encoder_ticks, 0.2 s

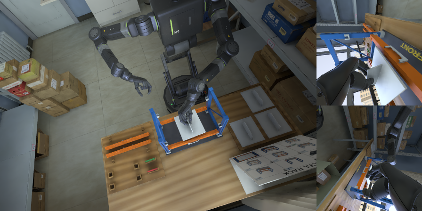R joints 103 113 -117 127 122 -35 -118, 335 -365 176, 76 0 -65, 1 100 0, 31, tips 15 24 125, 24 70 126, 6 69 125, -10 40 66, -22 39 59. L joints 65 -2 -72 65 35 -40 -36, 604 -176 138, 76 0 -64, 1 100 1, 0, tips 15 -39 124, 24 -53 126, 6 -54 125, -10 -43 56, -22 -41 51. Torso joints 367. Base. Camera 931 -272 1069, -47 -4 -88, 28 94 -19
3225,3338,719,3498,3437,1655,706,31,15,24,125,24,70,126,6,69,125,-10,40,66,-22,39,59,2784,2021,1224,2789,2452,1596,1641,0,15,-39,124,24,-53,126,6,-54,125,-10,-43,56,-22,-41,51,367,0,0,2048

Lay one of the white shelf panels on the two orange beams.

3226,3337,715,3497,3439,1656,702,32,16,23,125,24,70,126,6,70,125,-10,40,66,-21,39,59,2783,2022,1224,2787,2454,1602,1638,0,16,-54,119,22,-46,123,5,-47,122,-10,-43,55,-21,-41,52,368,0,0,2048
